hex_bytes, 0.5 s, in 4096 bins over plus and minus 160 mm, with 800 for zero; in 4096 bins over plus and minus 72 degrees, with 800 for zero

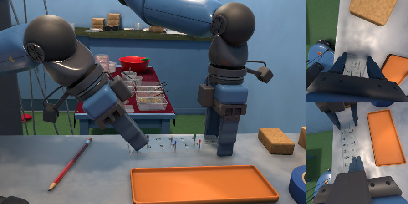R -17 241 491, 61 78 11, 18 0 -98, 2. L 139 260 539, 0 100 0, 18 0 -98, 60. Camera 276, 1 32 95, 100 -4 0

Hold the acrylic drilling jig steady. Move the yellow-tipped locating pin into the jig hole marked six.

8187F57E3800800800DCE7FF800800800800800787
